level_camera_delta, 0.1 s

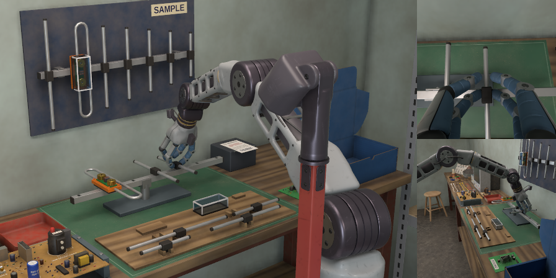R -109 698 1945, -28 90 35, 78 0 62, 14, tips 18 -15 147, 18 15 146, -18 16 147, -18 -16 147. Base. Camera 806, 0 31 95, 100 0 0

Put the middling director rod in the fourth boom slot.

R500500500500500500512t500493500i500507500m500497497r500502497 B500500500
